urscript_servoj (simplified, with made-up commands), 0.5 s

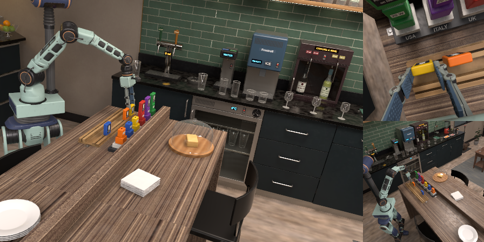R joints -40 35 37 92 -32 53 50, 283 512 86, 14 12 -98, 62 -78 0, 49. Torso joints 451. Base. Camera 2030 -442 842, -73 57 -39, 57 81 12
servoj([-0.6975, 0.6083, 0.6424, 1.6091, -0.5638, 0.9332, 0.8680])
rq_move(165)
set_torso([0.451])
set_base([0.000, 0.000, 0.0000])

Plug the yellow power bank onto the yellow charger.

servoj([-0.6819, 0.5815, 0.6578, 1.5846, -0.5369, 0.9776, 0.8375])
rq_move(182)
set_base([0.000, 0.000, 0.0002])
